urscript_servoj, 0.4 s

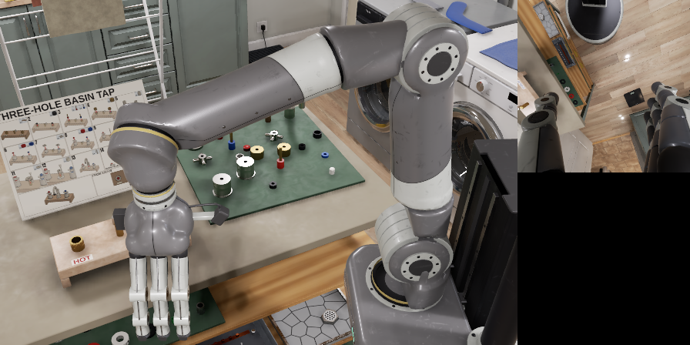R joints -1 2 15 105 -26 88 -100, 482 119 357, 0 0 -100, 0 100 0, 152, tips 0 -92 176, 30 90 178, 0 90 178, -30 90 178. Torso joints 814. Base. Camera 327 738 1054, 1 -79 -61, -100 0 -2
servoj([-0.0158, 0.0278, 0.2625, 1.8271, -0.4553, 1.5334, -1.7396])
rq_move(0)
set_thumb([0.000, -0.092, 0.176])
set_index([0.030, 0.090, 0.178])
set_middle([0.000, 0.090, 0.178])
set_ring([-0.030, 0.090, 0.178])
set_torso([0.814])
set_base([0.000, 0.000, 0.0000])

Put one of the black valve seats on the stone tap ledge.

servoj([-0.0173, 0.0253, 0.2638, 1.8290, -0.4556, 1.5319, -1.7362])
set_base([0.050, -0.003, -0.1072])
